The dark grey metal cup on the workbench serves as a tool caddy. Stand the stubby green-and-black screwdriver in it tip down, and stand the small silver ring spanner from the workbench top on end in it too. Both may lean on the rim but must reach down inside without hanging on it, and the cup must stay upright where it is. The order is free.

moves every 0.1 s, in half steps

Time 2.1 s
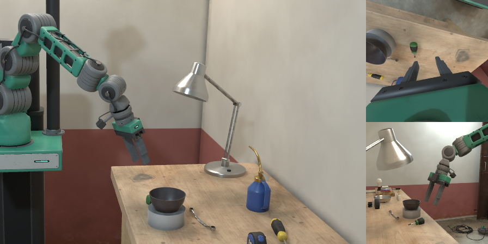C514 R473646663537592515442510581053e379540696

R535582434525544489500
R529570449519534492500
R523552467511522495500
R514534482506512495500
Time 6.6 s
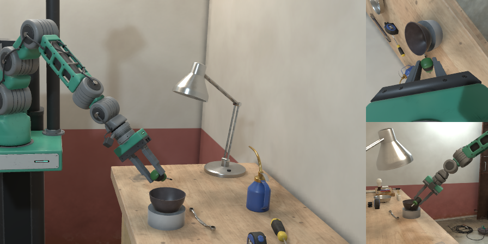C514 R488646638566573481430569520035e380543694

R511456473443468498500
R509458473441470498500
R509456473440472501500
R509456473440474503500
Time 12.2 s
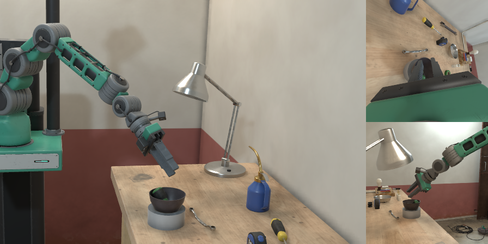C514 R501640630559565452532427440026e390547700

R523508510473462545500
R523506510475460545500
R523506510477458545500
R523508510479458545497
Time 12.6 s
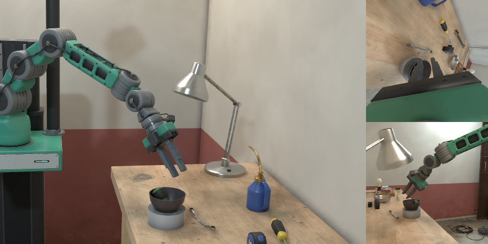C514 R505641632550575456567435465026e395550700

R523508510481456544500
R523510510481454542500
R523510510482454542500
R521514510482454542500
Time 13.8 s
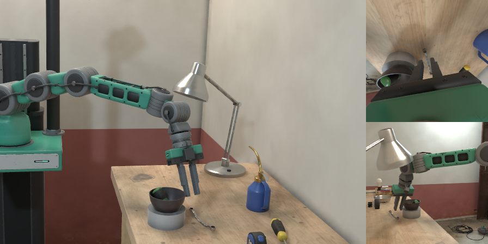C514 R516661636524591466590492542023e417582696

R504524498
R500512498
hold
R500500500
hold
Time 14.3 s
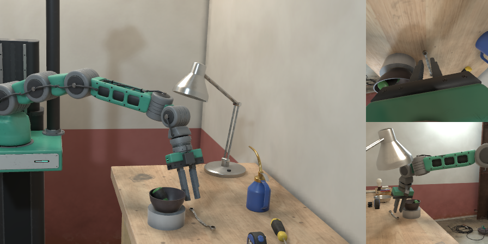C514 R516663635524591466590491542023e417584696

hold
R502504496
R503512492
R505528487
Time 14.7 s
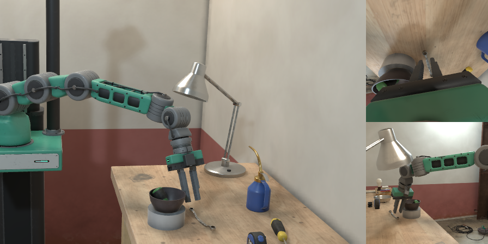C514 R516665635524591466590491542023e417586696

R507540487
R507544487
R507540489
R505526493
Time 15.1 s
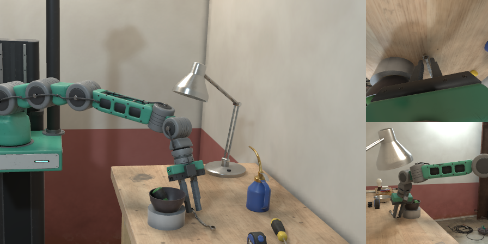C514 R517673632524591466590491542023e419594694

R504514496
hold
hold
hold
R500500502500500500477
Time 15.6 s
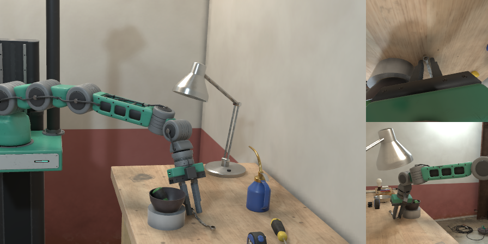C514 R518674632524591466590491542023e419597694

hold
hold
hold
hold
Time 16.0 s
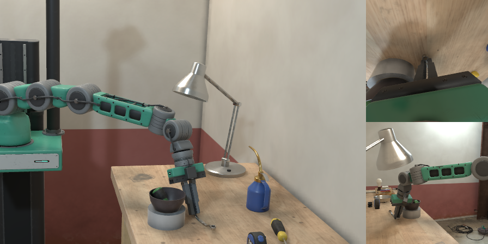C514 R518674632524591466590491542007e419597694

hold
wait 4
R500494500
R500486498
R500468498502504498500
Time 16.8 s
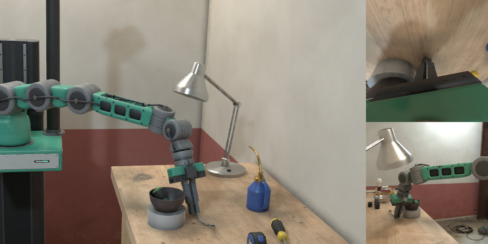C514 R518673632524591466590491542007e419597694

R500452496503510494500
R499434490507520487500
R496426484512532483500
R498424480515544476500
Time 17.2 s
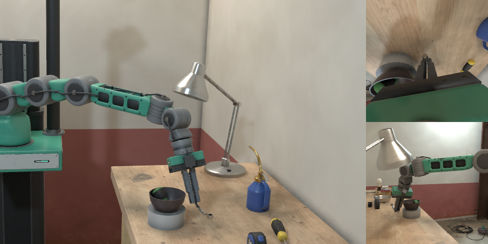C514 R518662630527591467594483529007e417589693

R497428476519552472500
R497434476521554470500
R497438474523554469500
R497444474525554469500
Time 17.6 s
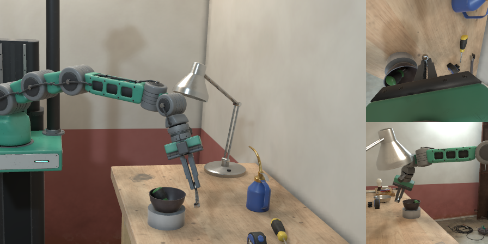C514 R517649626533589468592463492007e413580690

R499446474527554469500
R497448474527554469500
R497448474529554469500
R497448474529554471500
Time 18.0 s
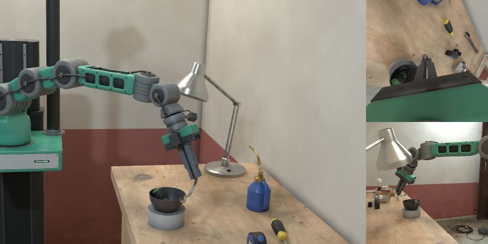C514 R517639621540587470573450453007e409574687

R497448474529554471500
R499448474531554470500
R497448476531552470500
R497448474533552470500
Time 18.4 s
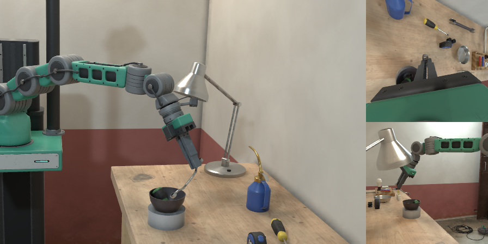C514 R516629616547584472539452422007e406571684

R497450476533550472500
R497456474535550472500
R497460474537550472500
R497468474537550472500
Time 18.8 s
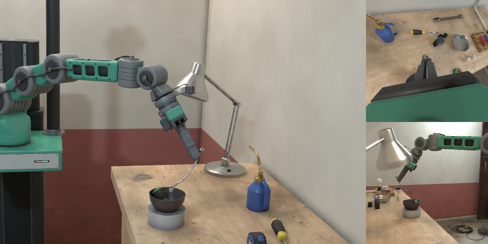C514 R516620611553581474501468405007e403570681

R497478476537548474500
R499490476536544476500
R500500480530538479500
R498510486521526486500
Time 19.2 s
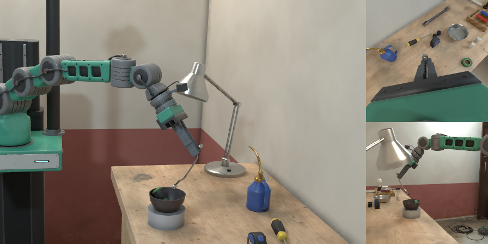C514 R516617606558577475469493405007e401571677

R497514492513516491500
R500512496
hold
R500500500500500500500
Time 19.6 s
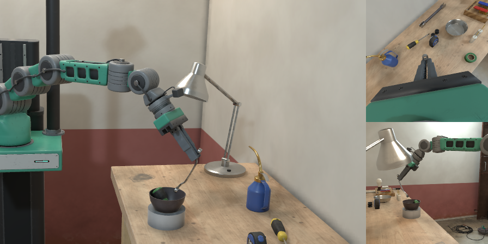C514 R515620605560576475462500408007e400570677

hold
hold
R498506502500500502500
R494516503502500504500
R490536505503500508500
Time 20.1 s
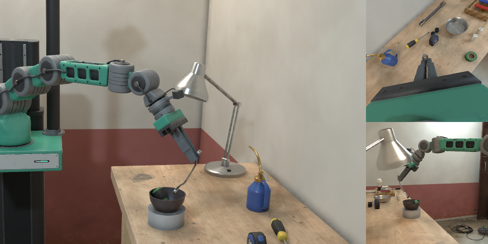C514 R515622606558577476462500408007e400571677

R485554506505500511500
R483572510508500517500
R481578512508500519500
R483574514508500517500
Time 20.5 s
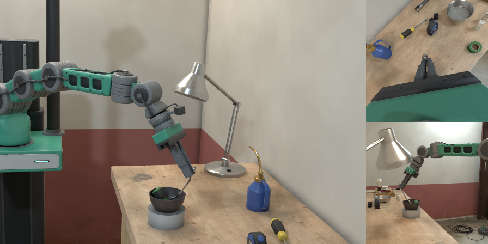C514 R512635607550584480462500408007e402576676

R485560514506500515500
R489544511503502512500
R495530509503500508500
R497516506
